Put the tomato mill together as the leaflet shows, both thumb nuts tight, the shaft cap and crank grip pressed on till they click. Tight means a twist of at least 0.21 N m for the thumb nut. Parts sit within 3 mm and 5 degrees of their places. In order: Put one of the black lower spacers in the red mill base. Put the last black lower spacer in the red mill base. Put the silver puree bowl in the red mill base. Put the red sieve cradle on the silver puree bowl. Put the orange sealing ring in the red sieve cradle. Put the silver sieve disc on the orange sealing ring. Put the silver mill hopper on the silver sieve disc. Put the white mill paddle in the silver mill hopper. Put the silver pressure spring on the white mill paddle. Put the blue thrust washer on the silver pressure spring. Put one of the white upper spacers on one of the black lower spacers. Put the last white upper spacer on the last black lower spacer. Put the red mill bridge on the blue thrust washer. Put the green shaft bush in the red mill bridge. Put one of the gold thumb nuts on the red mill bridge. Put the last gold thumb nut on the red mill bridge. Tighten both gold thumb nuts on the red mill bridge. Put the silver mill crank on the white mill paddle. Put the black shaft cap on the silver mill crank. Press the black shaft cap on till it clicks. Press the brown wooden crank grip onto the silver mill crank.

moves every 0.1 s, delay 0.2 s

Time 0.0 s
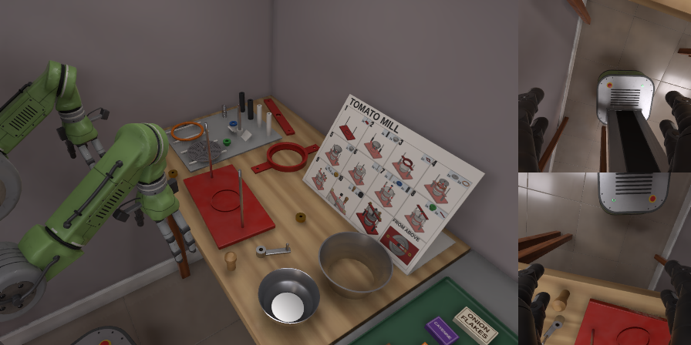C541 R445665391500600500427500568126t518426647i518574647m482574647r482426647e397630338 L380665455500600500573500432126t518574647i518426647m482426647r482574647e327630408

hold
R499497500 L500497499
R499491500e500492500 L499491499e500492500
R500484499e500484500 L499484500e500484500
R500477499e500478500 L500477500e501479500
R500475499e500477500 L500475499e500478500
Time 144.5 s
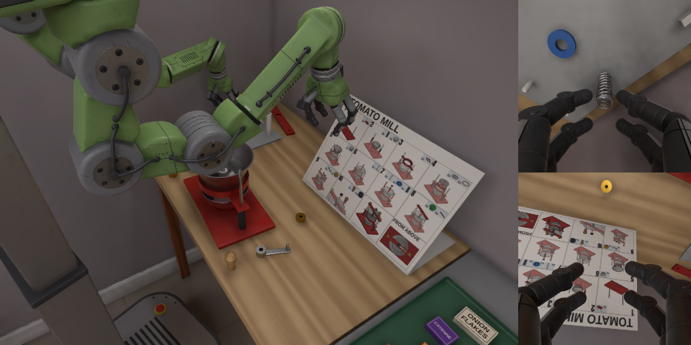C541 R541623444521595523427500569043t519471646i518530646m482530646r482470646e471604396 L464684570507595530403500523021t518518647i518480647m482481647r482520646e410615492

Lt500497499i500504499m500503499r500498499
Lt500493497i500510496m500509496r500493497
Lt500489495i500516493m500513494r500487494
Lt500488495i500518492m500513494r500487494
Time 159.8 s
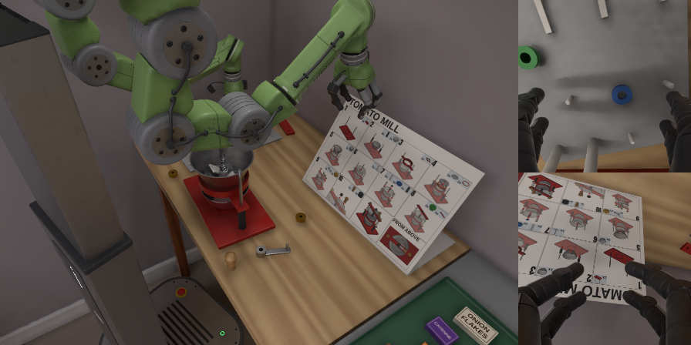C541 R559623462521595523427500569043t519471646i518530646m482530646r482470646e489604414 L475684548500600500471500596126t519573647i518428647m482427646r482573646e419621494

L502510507t500494500i500511500m500512500r500488500
L500506502500500500500t500495500i500511500m500512500r500488500
Lt500495500i500511500m500512500r500488500
Lt500494499i500511498m500512496r500488496
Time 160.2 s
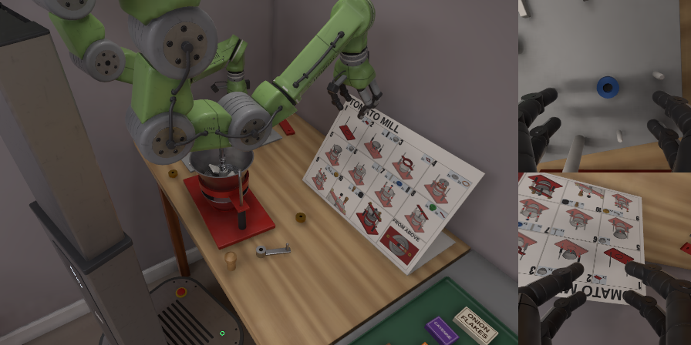C541 R559623463521595523427500569043t519471646i518530646m482530646r482470646e489604414 L477687554500600500470500595100t518558647i518442647m482443647r482557647e423619499

Lt500493499i500511493m500512491r500488491
Lt500492500i500512488m500513486r500487486
Lt500491497i500512486m500512488r500488488
L500500499t500490493i500509490m500504493r500496493
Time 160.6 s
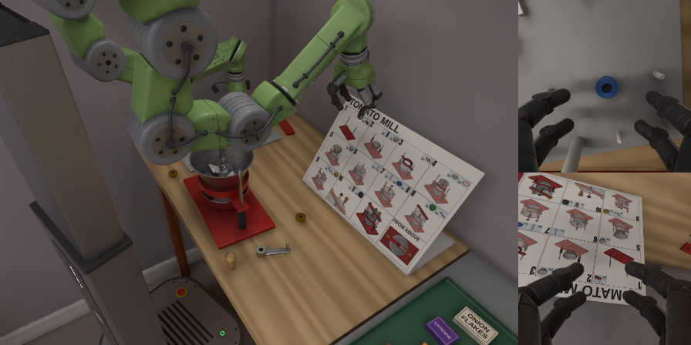C541 R559623462521595523427500569043t519471646i518530646m482530646r482470646e489604414 L477688554500600500471500596077t518551646i518457644m482459643r482541643e423619499

Lt500491490i500504495m500503497r500497497
Lt500489487i500502499
Lt500491495i500503499m500504499r500496499
Lt500503504i500501500m500501500r500499500
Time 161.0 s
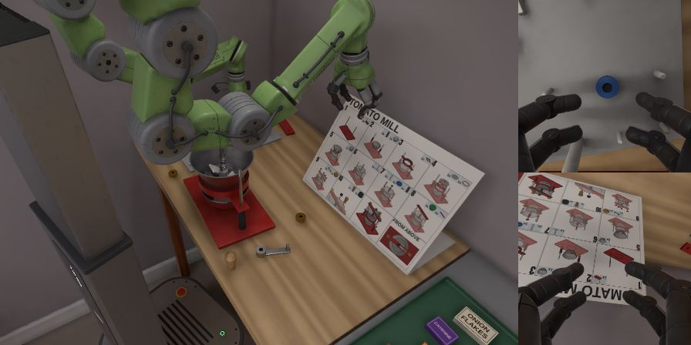C541 R559623463521595523427500569043t519471646i518530646m482530646r482470646e489604414 L477688554500600500471500596052t518538640i518470631m482469631r482531631e423619499

Lt500502501
Lt500498495
L499501500t500494493
L498509501t500498498i500503499m500503499r500497499
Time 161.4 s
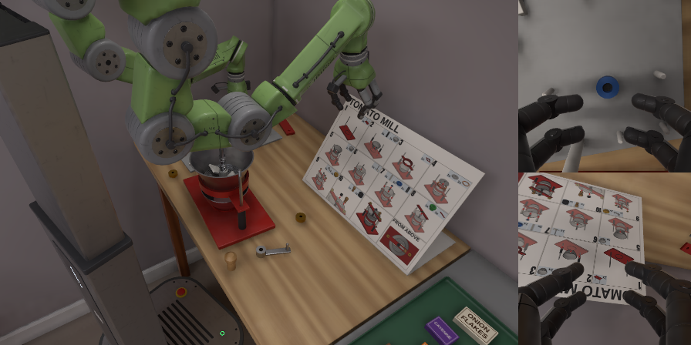C541 R559623462521595523427500569043t519471646i518530646m482530646r482470646e489604414 L477688554500600500471500596047t518535637i518472630m482472630r482528630e423619499

L497516502t500497500i500507498m500507498r500493498
L497517501t500498499i500500501m500501500r500500501
L499513500t500499499i500497501m500497501r500503501
L499510499
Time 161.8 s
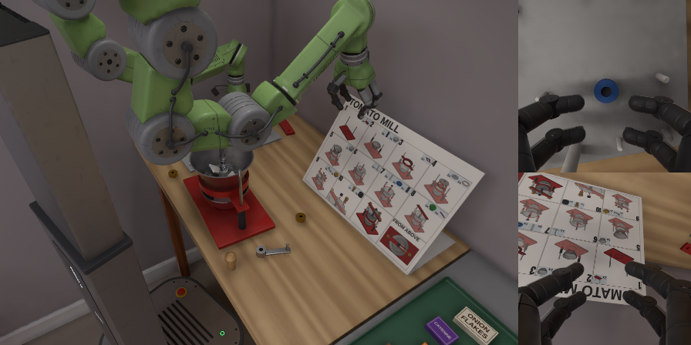C541 R559623462521595523427500569043t519471646i518530646m482530646r482470646e489604414 L477692554500600499471500596040t518530631i518474629m482474630r482526630e424619499

L499506500
L499502500
hold
L499500499
